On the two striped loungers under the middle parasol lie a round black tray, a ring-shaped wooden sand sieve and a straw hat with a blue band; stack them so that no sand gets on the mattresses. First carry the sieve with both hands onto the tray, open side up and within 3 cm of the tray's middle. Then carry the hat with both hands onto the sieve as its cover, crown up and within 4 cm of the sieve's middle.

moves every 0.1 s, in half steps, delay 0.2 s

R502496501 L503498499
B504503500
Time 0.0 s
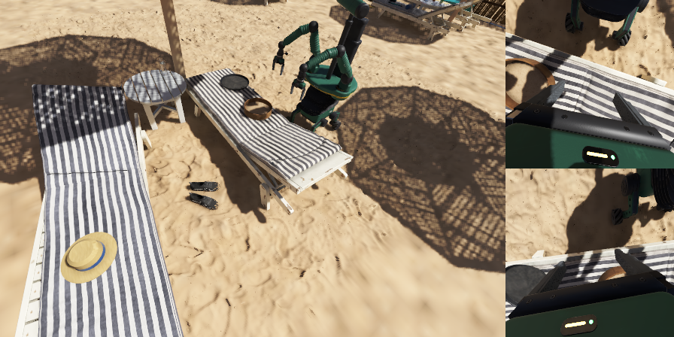C551 R588785804500600500564500423110e650670795 L624781690500600500564500423110e694682709

B514511500
L501498498 B525519500
R502496492 B530522500
B526519500
B514510500
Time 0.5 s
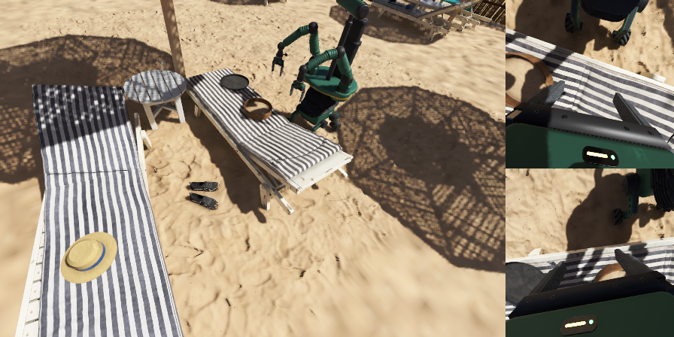C551 R586785792500600500564500423110e648669784 L622781678500600500564500423110e691682698

B504497493
B503483479
L496496507 B506470462
B508461448
B508457442
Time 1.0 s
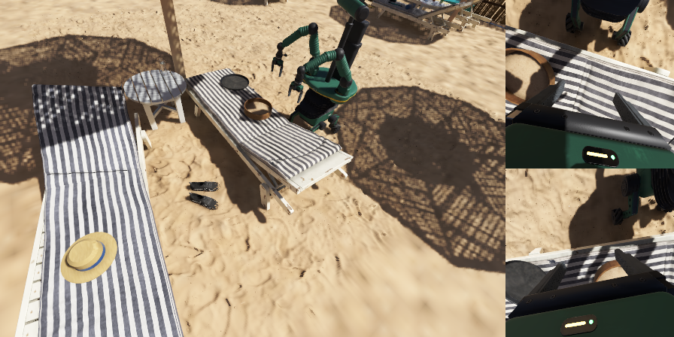C551 R582784800499600500559501419110e643670788 L611781684500600501559501419110e681682700

B508459443
B507466451
B505476465
B503489483
hold
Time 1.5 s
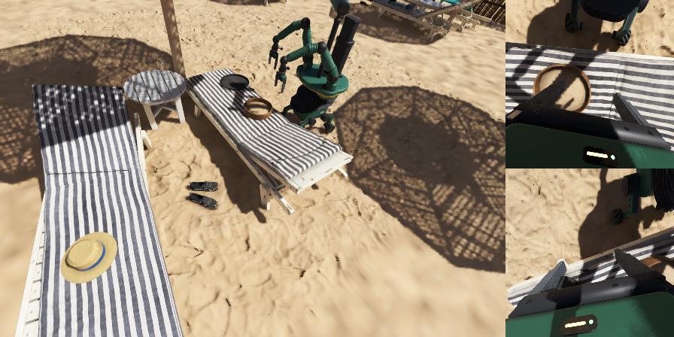C551 R577786840500600499543499410110e635670815 L583781721501600499543499410110e655682721

hold
hold
hold
hold
hold
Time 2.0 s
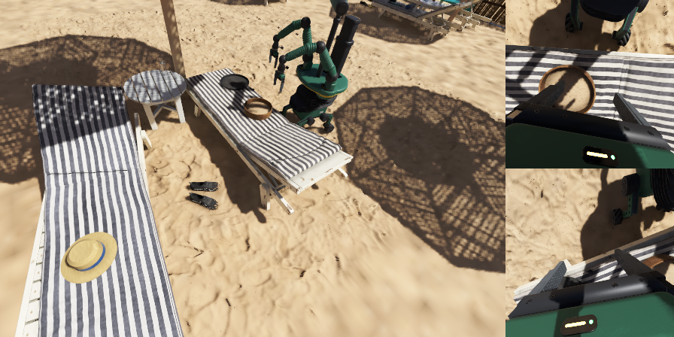C551 R578785840500600500542500409110e636669816 L583781721500600500542500409110e655682722

hold
hold
R488500475499500502493 L495502493499500502493
R472506451498500504482 L488506484498500504482
R457510424498500508500 L480512473498500508500
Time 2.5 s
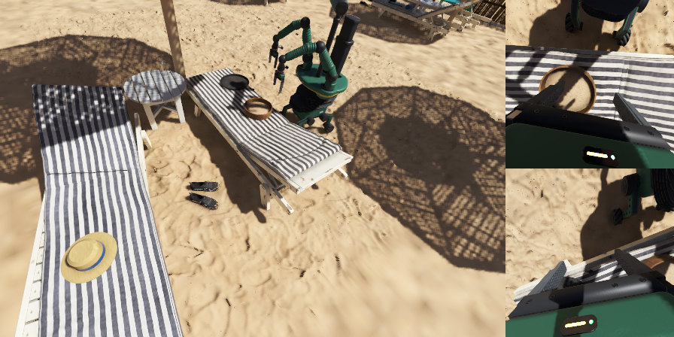C551 R577785839499600499542500409103e635670816 L582781721500600500542500409108e654682722

R447512410496500511488 L476516469496500511487
R443512400493500512500 L473518467493500512500
R441514399492500514489 L472520469492500514489
R441516399493498517500 L472520469493500517500
R441516399492498519488 L473518467492500519488
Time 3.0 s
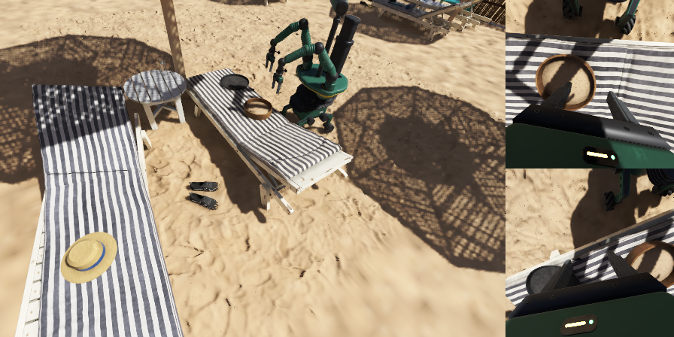C551 R563789816491599495542500409068e629672810 L575786713491599495542500409069e652684721

R442516398492500519500 L473520467493500517500
R441516399492500519500 L472522469493500517500
R443518400491500516500 L472524469493500517500
R442518402492500514500 L474524468494500515500
R443520400492500514500 L473526467493500512500
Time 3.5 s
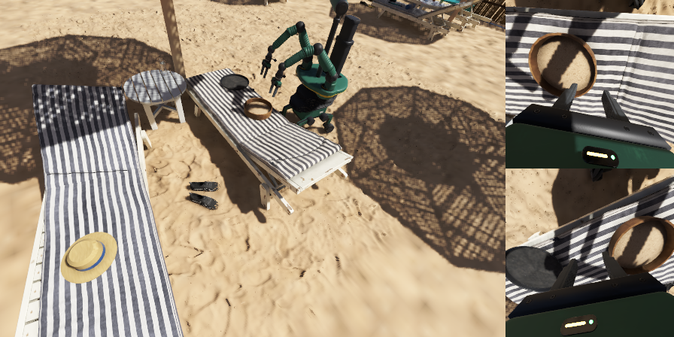C551 R547795789477597489542500409056e621677803 L568793705476597489542500409057e650686720

R443522403495498513500 L474528468494498511497
R449524410 L477528471
R454524421497500505500 L479528475500500504500
R463522434 L484528480
R471518448 L488522484
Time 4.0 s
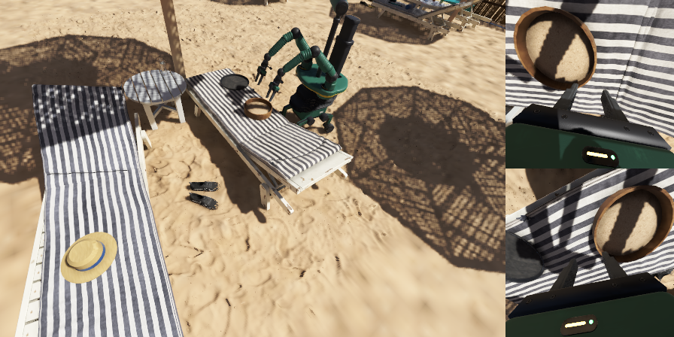C551 R533802765470594486543500410056e612687791 L561801697470594486543500410054e645691717

R484508471 L494512490
R494500490
hold
hold
hold
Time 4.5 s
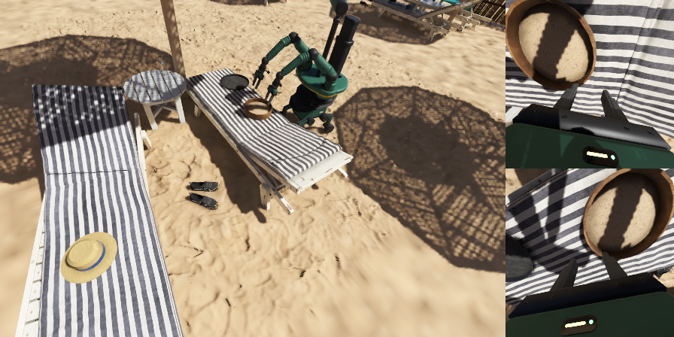C551 R529805758469594485542500409056e609692786 L559805694469594486543500409054e643694716

hold
hold
R502492501 L504494502
hold
hold
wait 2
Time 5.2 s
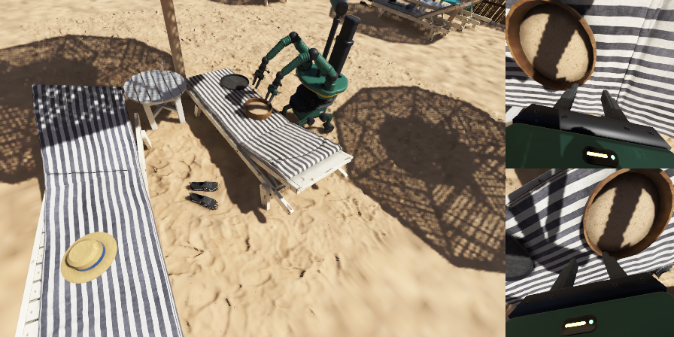C551 R529804758469594485542500409056e609691787 L559804695469594486543500410054e643694716

R502504501e499512493 L501504498e497510501
R502518501e499526493 L501518498e497524501
R501534498e497540496 L502534501e497538501
R500546500e494548499 L502546501e496548500
R502550501e494550499 L502550501e494550499
R502544501e496546498 L501544498e496546498
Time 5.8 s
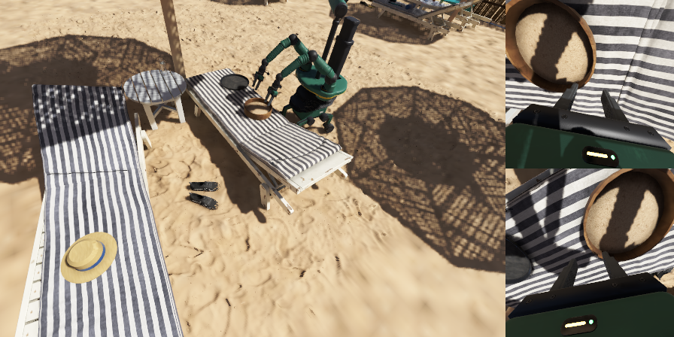C551 R529811758469594485543500409056e609698786 L559811695469594486543500410054e643701716

R503536499e498544499 L501536498e498544499
R501536498e498544499 L501536498e498544499
R500536500e498544499 L500536500e498544499
R500536500e498544499 L500538500e499544497
R503538499e498544499 L502538501e498544499
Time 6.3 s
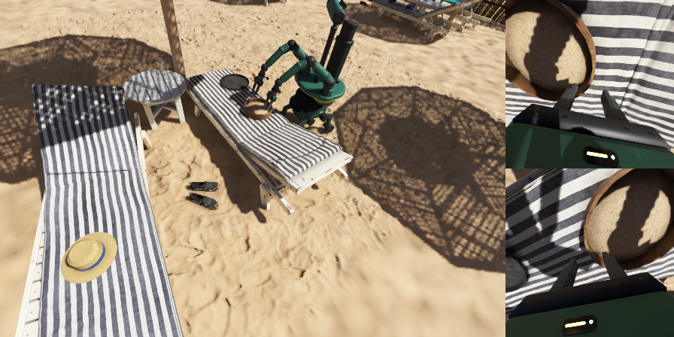C551 R529823758469594485542500409056e608710786 L559823694469594486543500410054e642712716

R503536499e498544499 L502536501e500542500
R502528501e503540499 L502528501e503538499
R500512500e503526499 L503514499e503526499
Re500512500 Le501510498
R500496500502500501500 L500496500
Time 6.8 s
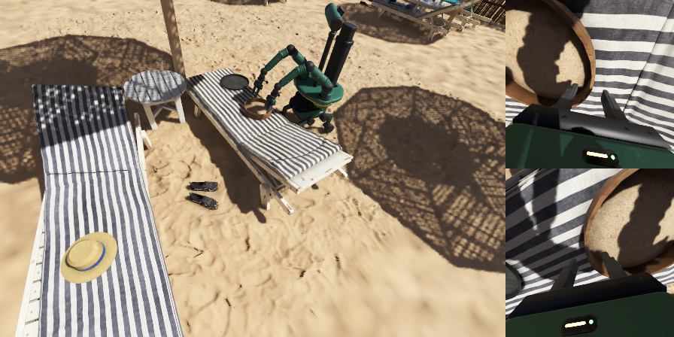C551 R529832758469594485542500409056e609719786 L559832695469594486543500410054e643722716

R502498501
hold
hold
R497518496 L499518497
R495538493 L496538495
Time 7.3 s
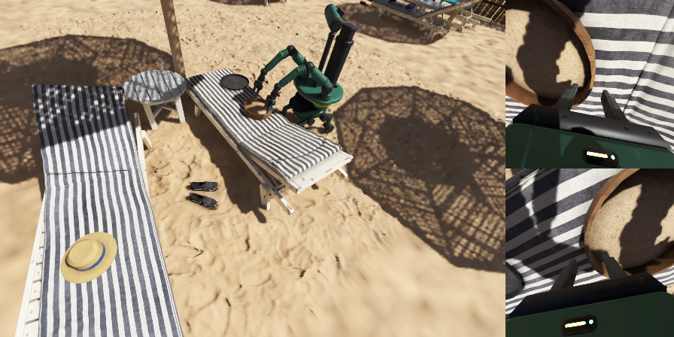C551 R529832758469594486542500409056e609719785 L559832695469594486543500410054e643722716

R493550492 L492550493
R494546494 L492546493
R494538494 L494540494
R495530497 L495530497
R496516498 L498514499
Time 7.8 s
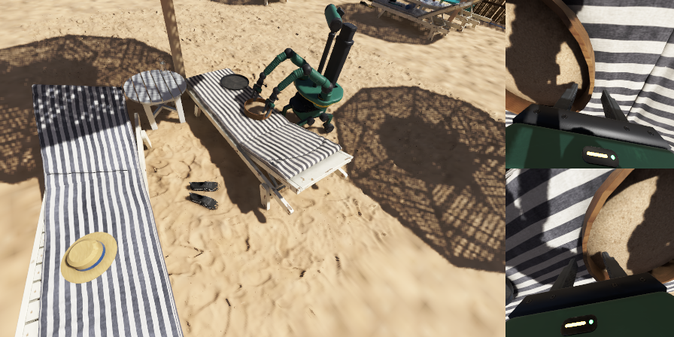C551 R527843757469594486543500409056e604727783 L557843693469594486543500410054e638729715

hold
hold
R502496501500500500460 L501498498499500502460
R502496501500500500460 L500498500500500500460
R500496500500500500460 L500496500500500500460
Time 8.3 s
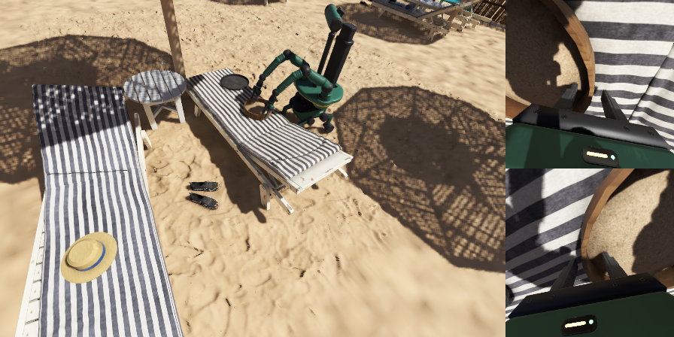C551 R527846756469594486542500409053e603728783 L557846693469594486543500410053e637731715

R500496500500500500462 L500496500500500500461
hold
hold
hold
hold
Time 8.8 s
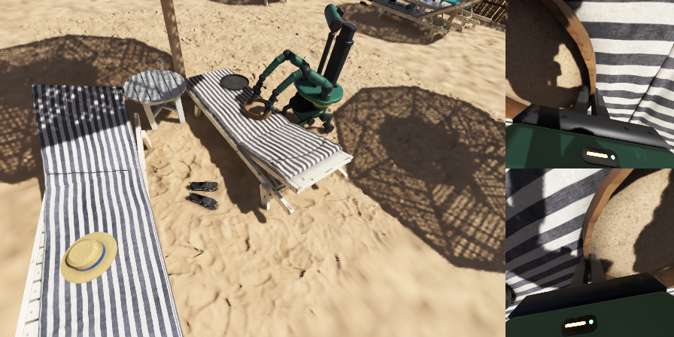C551 R526846757468594487541501409009e603729782 L557846693469594487541501409009e637730714

hold
R508474493 L502476492
R512454486 L505456487
R520434472 L512434470
R529428454 L520430454
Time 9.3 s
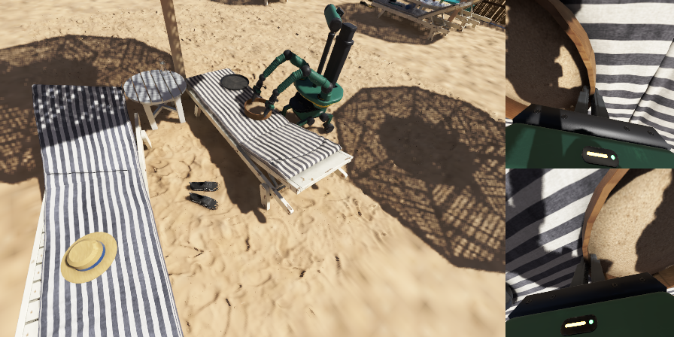C551 R527843756469594487540501408008e605727781 L558843692469594487540501408008e639728713

R538438439 L528438436
R543450430 L532450429
R545462426 L537462424
R546468425 L538468423
R547474423 L538474423
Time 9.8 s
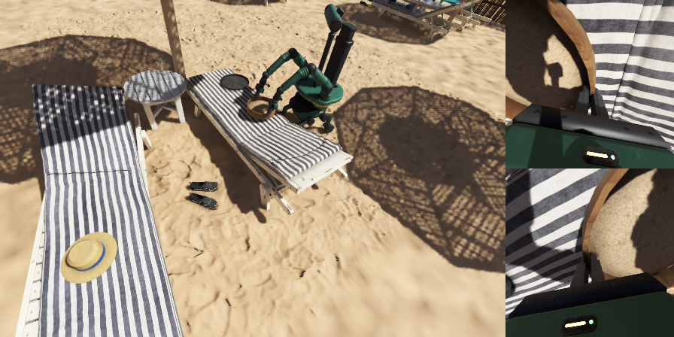C551 R535831741469594487540501408008e615721774 L566831678469594488540501408008e648719705

R546478425 L538478423
R541482433 L533482431
R536486442 L528484440
R529486454 L521486452
R524488465 L516488463
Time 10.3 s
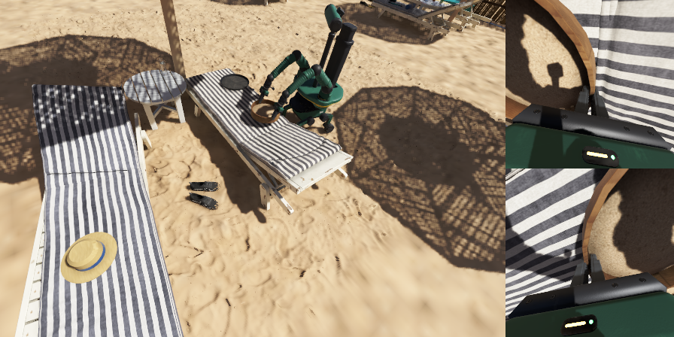C551 R544828724469594487540501408008e623721766 L575828660469594488540501408008e654717695

R516488479 L508488477
hold
hold
hold
B501498499
B502492497
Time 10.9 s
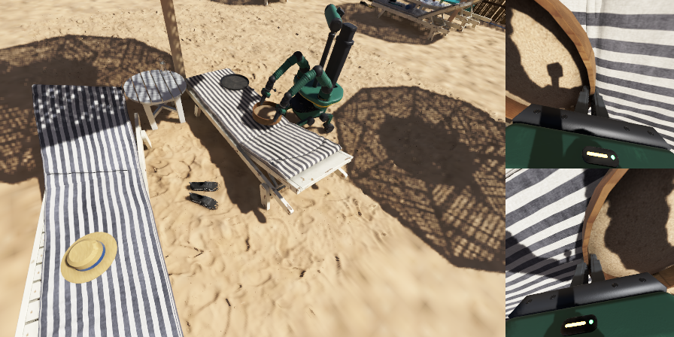C551 R547828719469594487540501408008e624722764 L578828656469594488540501408008e656717692

B505483494
B508474491
B510466488
B512459485
B514453483
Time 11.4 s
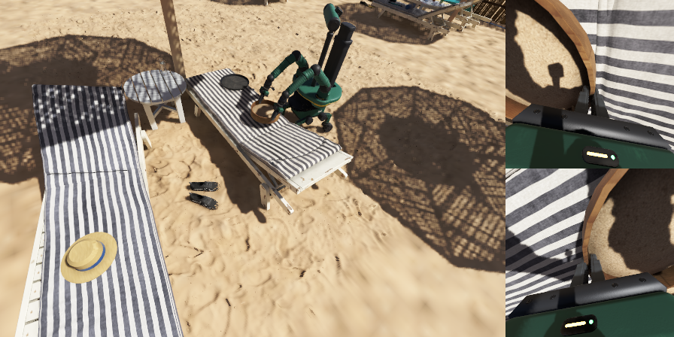C551 R540828729469594488538501407008e616722774 L569828665468594489538501407008e646716702

B516447481
B517442479
B518439478
B519437477
B519436476
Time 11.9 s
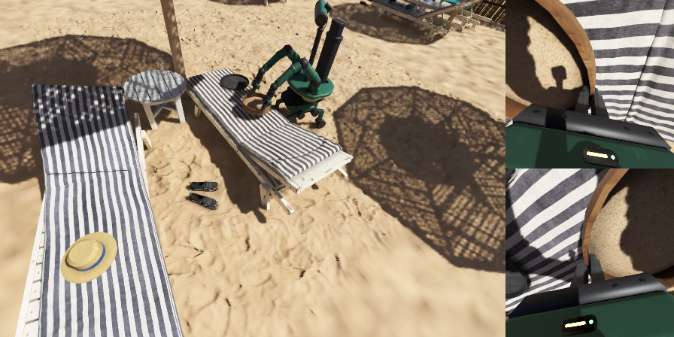C551 R517828764468594490531501405008e596722805 L542828697468594491531501405008e620716730

B519435476
B518437477
B518439478
B517443479
B515448481
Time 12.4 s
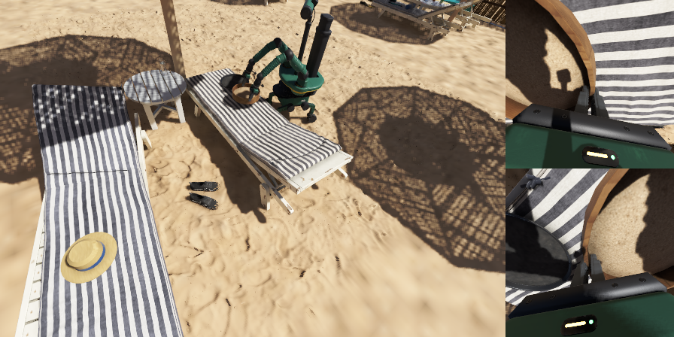C551 R493828808467594493522500402008e576722842 L512828740467594493522501403008e593717766

B514454483
B512461486
B510468488
B507476491
B505484494
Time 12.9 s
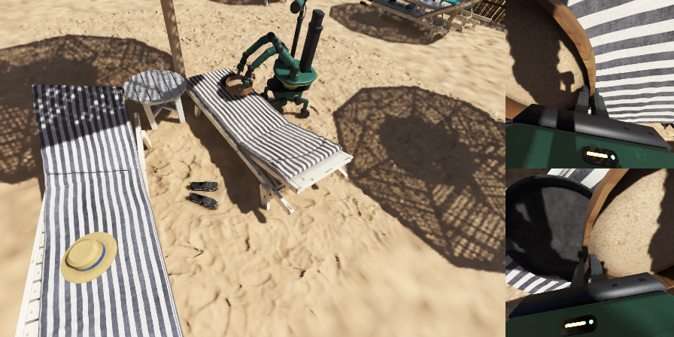C551 R478828843467594495516500401008e564722868 L492828773467594495516501401008e576717791

hold
hold
hold
hold
hold
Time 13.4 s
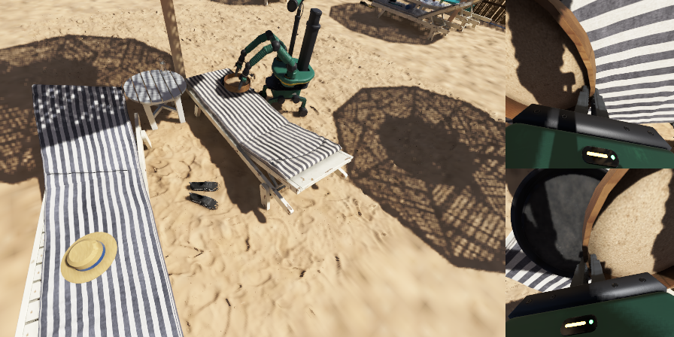C551 R475828850467594496514501401008e562722872 L489828780467594496514501401008e574717795

hold
hold
R498496524500500500500 L498494524500500500500
R493496551 L493494551
R488494576 L484492576
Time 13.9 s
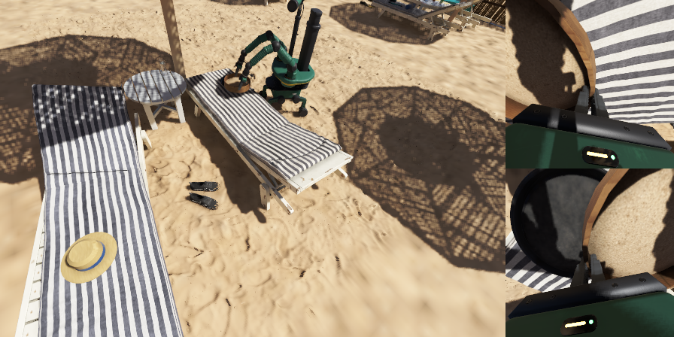C551 R475828850467594496514501401008e561722873 L489828781467594496514501401008e573717796

R485492585 L481488585
R484494592 L481492590
R486498593 L482490592
R488500589 L482494588
R488504585 L482500583
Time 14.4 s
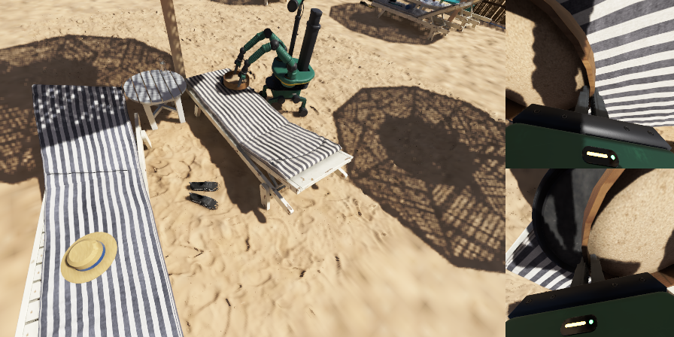C551 R471830870467594496513500401007e557720885 L485830801468595496513500401007e570718809

R490510572 L484506571
R493512560 L488508560
R496514541 L491510541
R499514527 L495510527
R501506514 L497502514
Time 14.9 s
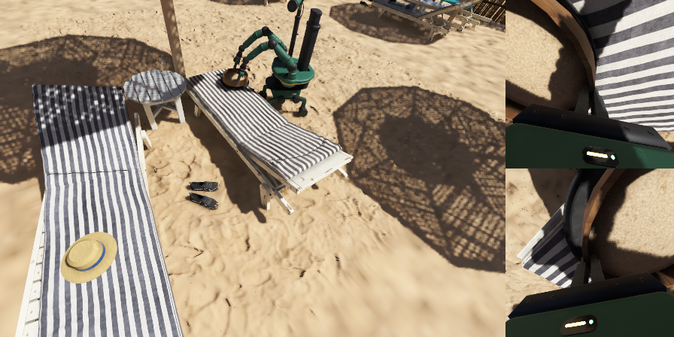C551 R467834889467594495513500401007e552721895 L481833820468595496513500401007e566722819

hold
hold
L499488497
hold
R503494499 L498492499
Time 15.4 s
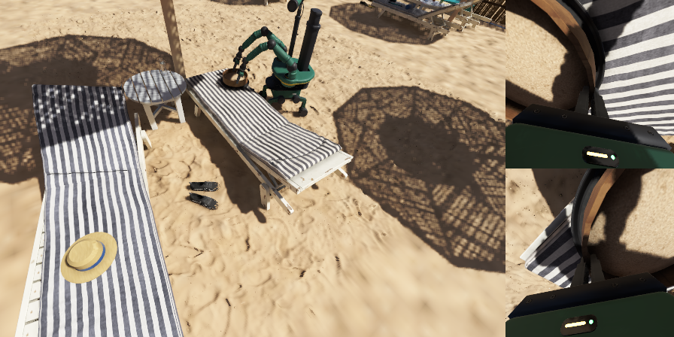C551 R467836892467594496512500401007e551722896 L481836823468595496513500401007e566724820

R502498501 L497496501
R502502501 L497498501
R502502501 L497498501
R503504499 L497500501
R503504499 L498500499
R504504500 L498500499
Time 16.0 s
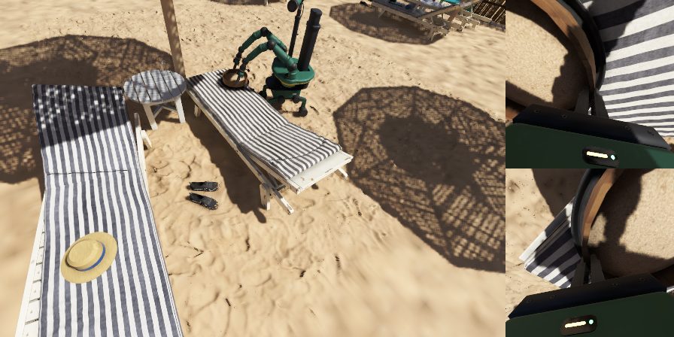C551 R467838892467594496512500401007e550724897 L480838823468595496513500401007e565725821

R504502500 L500500500
R504504500 L500500500
R504504497 L498500499
R504504497 L498500499
R505504498 L498500499
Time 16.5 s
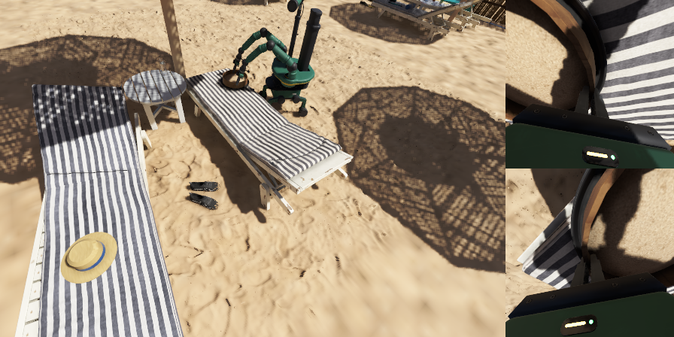C551 R467842892467594496513500401007e548725897 L480841823468595496513500401007e563727821

R504504500 L500500500
R504504500 L500500500
R504502497 L498498499
R504502497 L498498499
R505506498 L499500497
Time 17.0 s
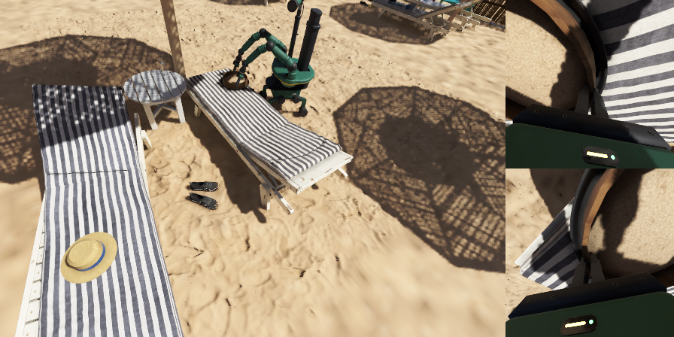C551 R467845893466594496513500401007e547727897 L480844823468595496513500401007e562728821

R505510498 L500504500
R503496499500500500500 L500492500500500500500
R503498499500498500500 L500492500502498501500
hold
hold
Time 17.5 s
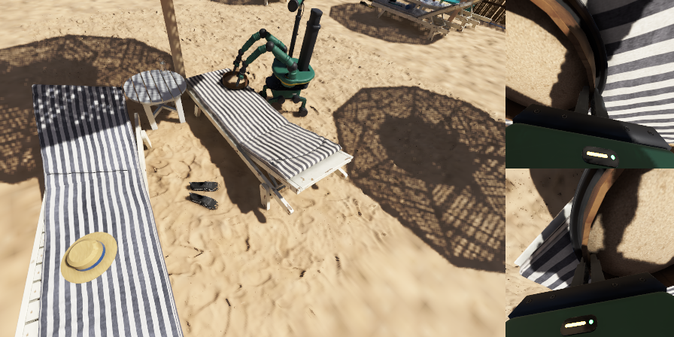C551 R466845892466594496512500401007e547727897 L480845823467594496513500401007e562729821

hold
R503496499
R504496500503496499532 L498496499502496501532
R505496498
hold
R500496500500498500500
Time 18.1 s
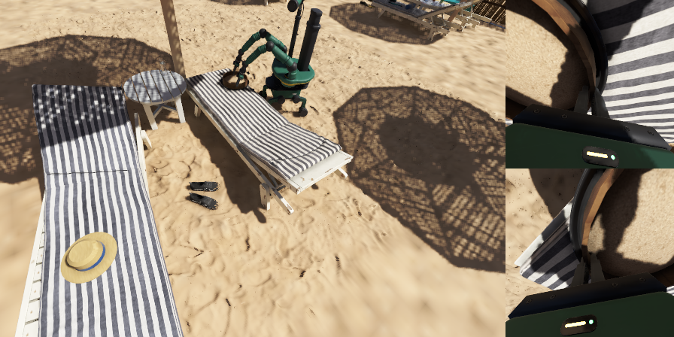C551 R467845892466594496513500401015e547727896 L480844823467594496514501401024e562729821

hold
hold
R503490499 L503492499
R504466500 L505468498
R506438501500498500500 L505438498
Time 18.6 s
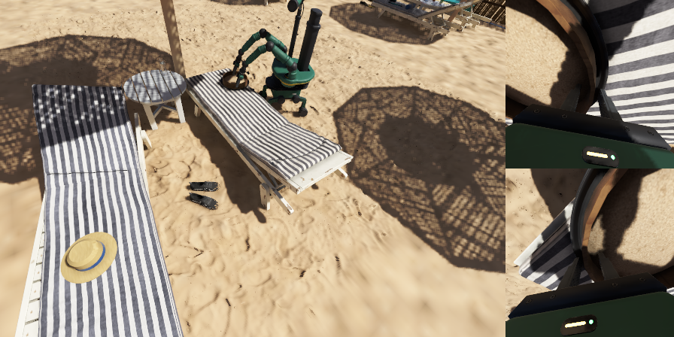C551 R467845892467594496514500401039e547727897 L480845823467594496514501401039e562729821

R507408499498494504500 L507408499501506503500
R508394498495488504505 L508394502502514505505
R507394495493476508500 L507396504504524509500
R506406494491468509512 L505408503507532513512
R506418494488464509500 L504418505508536514500
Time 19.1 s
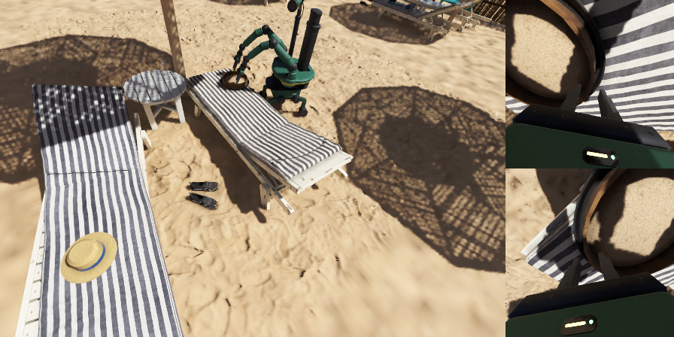C551 R468825892464593491521499402044e557714902 L481825823464593499508502400044e572716816

R507426492488464509511 L505426503508536514511
R515436490489464512500 L514436496508536514500
R526446485489464512510 L525446488508536514510
R535452482487464511500 L533456481508536514500
R539458483487464511510 L538462477508536514510
